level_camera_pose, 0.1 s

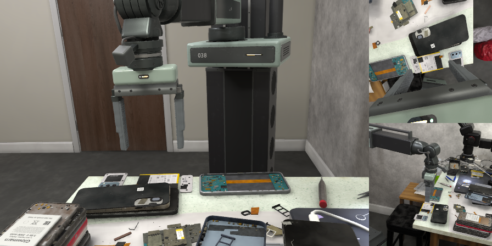R -73 209 568, 0 100 0, -100 0 6, 97. Camera 303, -2 29 96, 100 5 0
R482552392500600500400500506097

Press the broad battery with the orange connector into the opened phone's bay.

R482559392
